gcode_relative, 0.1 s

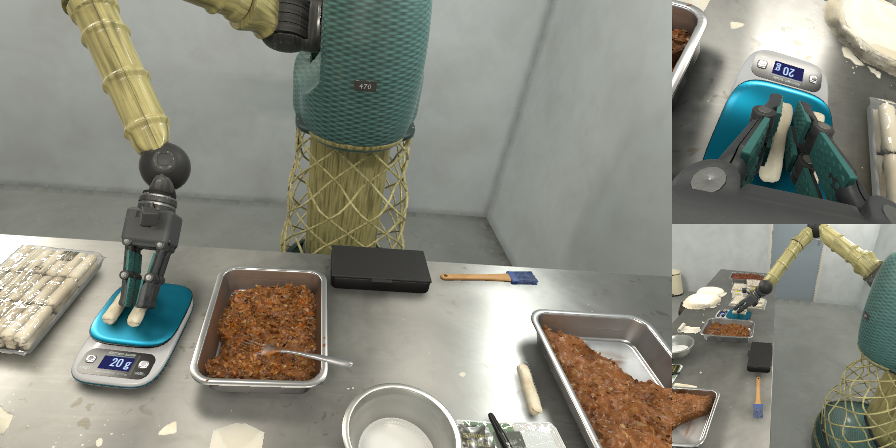R 838 -393 62, 71 -5 -70, -9 -100 -1, 15. Camera 1411 -107 598, -84 4 -54, 0 100 8

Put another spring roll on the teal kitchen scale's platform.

G91 G1 X0.4 Y-0.5 Z-0.4 A0.0 B0.0 C0.2 S25.2
